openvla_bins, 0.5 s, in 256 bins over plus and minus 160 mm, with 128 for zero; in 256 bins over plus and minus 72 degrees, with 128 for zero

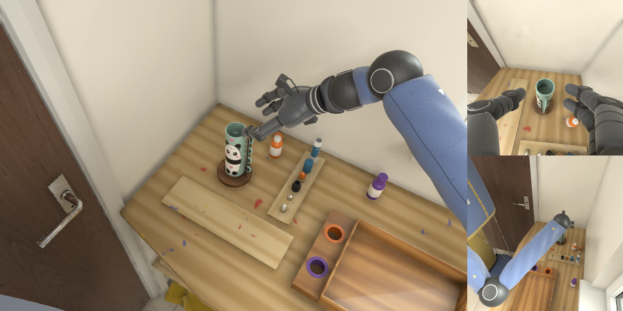R 58 -91 929, -63 13 76, 48 -70 52, 70, tips 0 -47 177, 15 46 178, -15 46 178. Camera 971, 2 -60 -80

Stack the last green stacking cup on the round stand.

143 127 114 128 128 128 119 128 128 128 128 128 128 128 128 128
